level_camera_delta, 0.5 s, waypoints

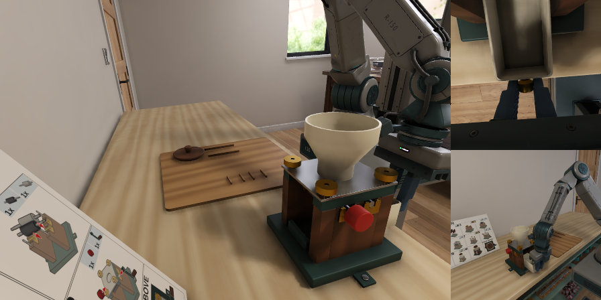R 309 291 395, -16 99 -4, -27 -1 96, 17. Base. Camera 342, -2 39 92, 100 6 0

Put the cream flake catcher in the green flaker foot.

R460501489490500534499 B500500500
